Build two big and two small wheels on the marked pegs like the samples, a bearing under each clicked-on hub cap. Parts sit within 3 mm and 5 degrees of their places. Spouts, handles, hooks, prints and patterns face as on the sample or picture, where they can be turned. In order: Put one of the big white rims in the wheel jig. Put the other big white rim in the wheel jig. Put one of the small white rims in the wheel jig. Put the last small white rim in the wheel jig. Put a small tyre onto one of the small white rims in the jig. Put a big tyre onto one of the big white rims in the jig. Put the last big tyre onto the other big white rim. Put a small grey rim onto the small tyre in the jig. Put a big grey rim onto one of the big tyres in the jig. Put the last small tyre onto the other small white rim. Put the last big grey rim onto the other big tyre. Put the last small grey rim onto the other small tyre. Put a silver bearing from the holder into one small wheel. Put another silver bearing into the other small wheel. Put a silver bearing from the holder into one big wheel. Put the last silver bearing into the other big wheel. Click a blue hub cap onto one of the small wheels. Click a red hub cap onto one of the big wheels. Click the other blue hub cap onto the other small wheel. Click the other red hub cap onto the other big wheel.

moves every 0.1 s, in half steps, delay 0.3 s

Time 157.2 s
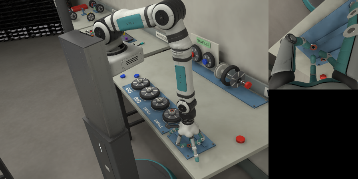C531 R530733474500600500590500543033t500475633i612464629m514520633r485520633l389464631e520569482

R498516502
R498516502
R498514502
R498510500
R500506500
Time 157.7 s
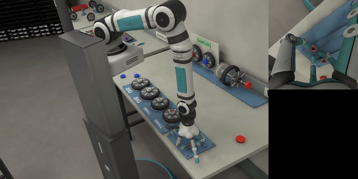C531 R530735474500600500590500543033t500475633i612464629m514520633r485520633l389464631e521571482

hold
hold
Rt500502500m498498500r502498500
Rt500505500m497496500r504496500
Rt500505500m497496500r504496500
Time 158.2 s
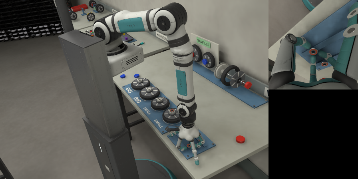C531 R530738474500600500591500543033t500475633i612464629m514520633r485520633l389464631e521574481

Rt500505500m497495499r503495499
Rt500505500m497495499r503495499
Rt500500499m499499499r500499499
Rt500501498i499500501m498498498r501498498l499500499
Rt500503497i497501503m498497497r502497497l502501502
Ri495502505r502498498l505502504
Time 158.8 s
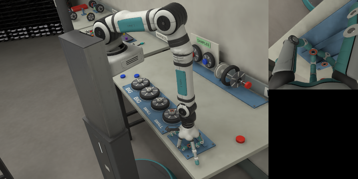C531 R530738474500600500591500543022t500481633i612464629m511515633r489515633l389464631e521574481

R498494500i494502505l506502505
R498488502i494502505l505502504
R498482502i494502505l506502505
R498476504i494502504r502497498l506502504
R494464514i494502504l504501503
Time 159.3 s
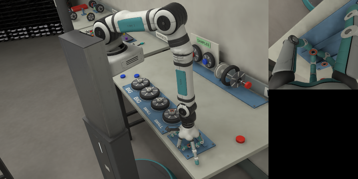C531 R530738474500600500590500543022t500481632i608465633m511515633r489515632l394465635e521574481

R491452530i494502504l501500501
R484448555i493502504l502500501
R478452577l500500499
R473460591
R471470599
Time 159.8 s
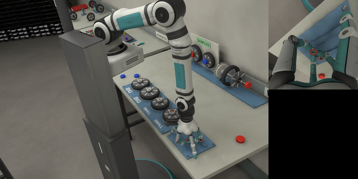C531 R529729477500600500591500542021t500481632i599468639m511515633r489515632l399467639e521565484

R469482601
R469488603
R467492605
R467494603
R467496603
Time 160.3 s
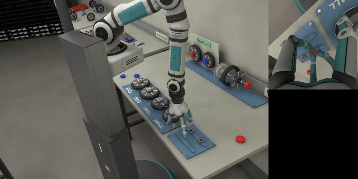C531 R522720502500600500591500542021t500481632i594469642m511515633r489515632l404469642e526556500

R469498603
R469500603
R467500603
R467500603
R469502601
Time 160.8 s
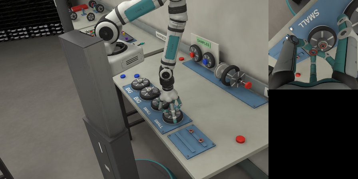C531 R514719531500600499591500542021t500481632i594469642m511515633r489515632l404469642e534556530

R471502593
R477502583
R482504565
R487504548
R491506528
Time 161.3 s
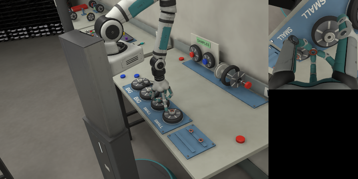C531 R505719559500600499591500542021t500481632i594469642m511515633r489515632l404469642e527558570

R496510512
R500508502
R500504498
hold
hold
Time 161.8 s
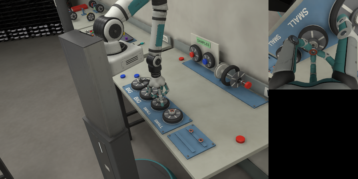C531 R502721571500600500591500542021t500481632i594469642m511515633r489515632l404469642e519559585

R500498498
hold
hold
hold
R500498496
R500498494
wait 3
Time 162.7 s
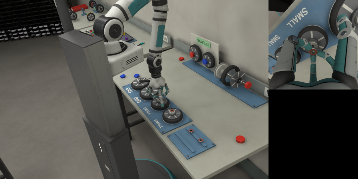C531 R502722571500600500590500543021t500481632i594469642m511515633r489515632l404469642e520560584

Rr501498499l494498496
hold
hold
hold
hold
R500508498
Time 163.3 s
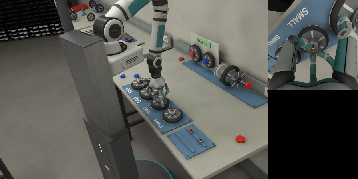C531 R502722571500600500590500543022t500481632i594469642m511515633r489515633l400467640e520560584

R500516498
R500518498
R500516498
R500510498
R498506498m499498499
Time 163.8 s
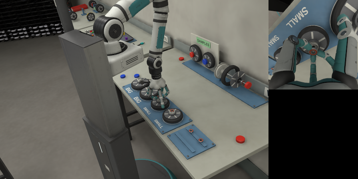C531 R502724571500600500590500543022t500481632i594469642m511515633r489515633l398467639e520562585

Rt500501500m500499500r500499500
Rt500499500m500501500r500501500
hold
Rt500499500m501501500r499501500
Rt500499500m501501500r499501500
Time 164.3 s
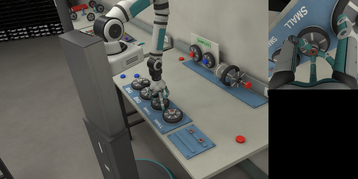C531 R502727571500600500591500543022t500480633i594469642m511515633r489515633l398467639e521565585

R500498498t500499500m501502500r499502500
R500490496m501502500r499502500
R500482496t500502500i519494487m499499500r501499500l489497491
R500486498t500505500m497496500r503496500
R500494498t500505500l491497492
Rt500505500m497496500r503496500
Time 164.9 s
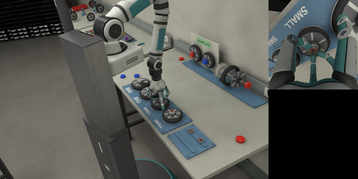C531 R502726571500600500590500543026t500479633i594469642m512517633r488517633l398467639e521564585

Rt500505500m497496500r503496500
Rt500502499i499500500m499498499r501498499
Rt500501500i500500499m499499500r500499500
Rt500501499i501500499m500499499r500499499
Rt500503499i499500501m499498499r501498499l499500499
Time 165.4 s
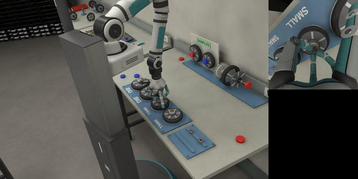C531 R502724571500600500590500543014t500485633i612464630m509513633r491512633l389464631e521562585

R500500498t500500501i501500500m500499500r501500500l498499498
R500502498t500501499i498500502m499499499r501499499l499500499
R500506498t500499501i501500499m500500501r500500501l497499497
R500510498
R498512498
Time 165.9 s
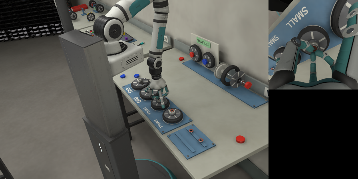C531 R502724571500600500590500543009t500488632i612464630m508510632r492510632l390464632e521563585

R500514498l497499497
R500514498
Rt500498504m500501502
Rt500497505m500501503
Rr500501502
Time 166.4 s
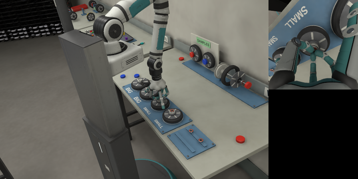C531 R502726571500600500590500543007t500489630i613464629m507509631r493510631l389464631e521564585

R498514496t500496506m500502504
R498516496t500495506r500501503
R498520498t500494507m501503504
Rt500493507m501503504r500502503
R498520496t500493507m502505505
Rr499503504
Rt500492508m502506506r499503505
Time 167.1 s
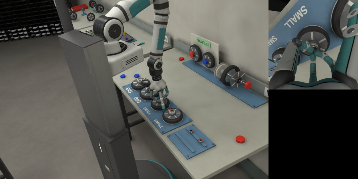C531 R502726571500600500591500543005t500490631i613464629m506508631r493509631l389464631e521565585

R498516496t500490508m503508506r498505505
R498506496t500485508m506512506r495509505
R498494496t500482508m508514506r494511505
R502488488t500483507m508513505r494511504
R507488476t500488504m503505501r497504500
R519486457t500504497m499497498r500498498
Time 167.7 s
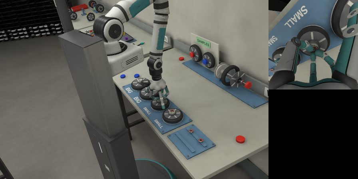C531 R502725571500600500590500543015t500485633i613464629m509513633r491512633l389464631e521564585

R528486439t500507494m498496496r500498497
R536490423t500504495m501499497r498501498
R539492415
R541494411
R543496411
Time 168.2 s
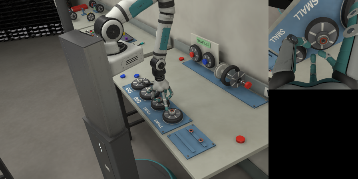C531 R507722560500600500590500543028t500477634i613464629m512518634r487517633l389464631e527561573

R543498411
R543498411
R541498411
R541498413
R541500413
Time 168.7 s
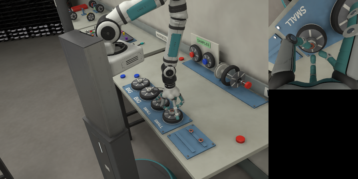C531 R519721536500600501590500543033t500476633i613464629m514520633r485520633l389464631e535558538

R541500413
R541500413
R543504413
R543508413
R541512415
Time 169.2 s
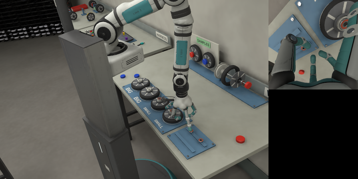C531 R531721511500600500590500543033t500476633i613464629m514520633r485520633l389464631e531557513

R538518421
R534524429
R524530447
R515532468
R506526486
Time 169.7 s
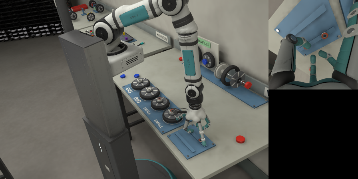C531 R543725487500600500591500542033t500476633i613464629m514520633r485520633l389464631e527561497

R500518496
R498510500
R498504502
hold
hold
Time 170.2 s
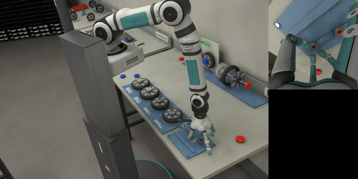C531 R546732481500600500591500543033t500476633i613464629m514520633r485520633l389464631e527570492

hold
hold
R498500502
R498498504
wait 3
R498506500
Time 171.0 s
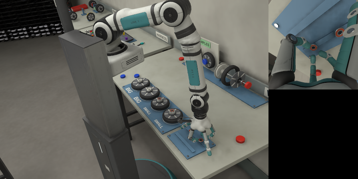C531 R546733481500600500591500543033t500476633i613464629m514520633r485520633l389464631e528571492

R498514500
R498516502
R498516502
R498514500
R498510500
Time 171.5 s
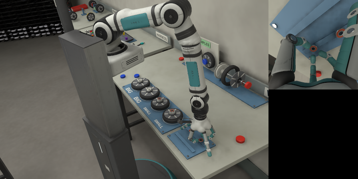C531 R546735481500600500591500543033t500476633i613464629m514520633r485520633l389464631e528572492

R498506502
hold
hold
Rt500502500m499498500r501499500
Rt500505500m497496500r503496500
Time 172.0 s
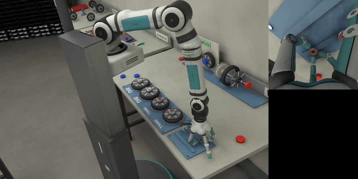C531 R546738481500600500591500543033t500476633i613464629m514520633r485520633l389464631e528576492

hold
Rt500505500m497496500r503496500
Rt500505500m497496500r503496500
Rt500500499m499500500r502498500
R498498500t500502498i499500501m498498498r501498498l499500499
Rt500503497i495501504m498497497r502497497l503501502
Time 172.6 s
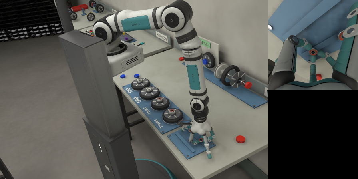C531 R546738481500600500591500543023t500481633i613464629m512516633r488516633l389464630e528576492

Ri494502505r502498497l505502505
R498494502t500504498i494502505r502497498l506502505
R498490502i494502505l504501503
R498484502i494502505l503501502
R496476504i494502504m498497498l503501502
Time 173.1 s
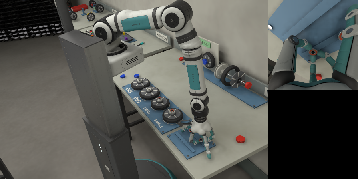C531 R546738481500600500591500542022t500481633i608465633m511515633r489515632l393466635e528576492

R492462512i494502504l504501503
R487450526i494502504l505501503
R476448551i495502503
R464452571i495502503l502501501
R459460585i496501502l502501501
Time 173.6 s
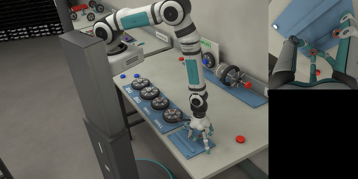C531 R545731483500600500591500543022t500482633i600468639m511515633r489515633l399467639e528570493

R455470593l503501501
R453480595
R453486595i499500501l503501502
R451492598
R451496598
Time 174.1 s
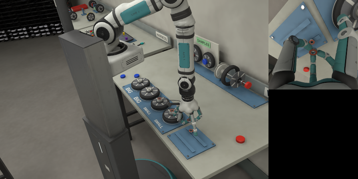C531 R535720505500600500590500543022t500482633i594469642m511515633r489515633l405469642e529557505

R451498598
R451498598
R451498598
R451498598
R453500597
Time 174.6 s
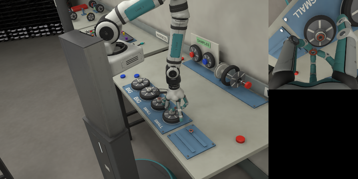C531 R522719532500600499591500542022t500482633i593470643m511515633r489515633l407470643e534555529

R451500596
R451500596
R453500595
R453500595
R453500597
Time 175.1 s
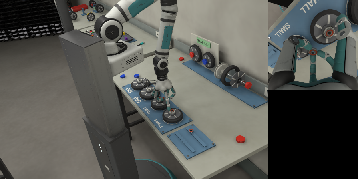C531 R508719560500600499591500542022t500482633i593470643m511515633r489515633l407470643e529557565

R455500597
R457500595
R459502587
R464502577
R472502561
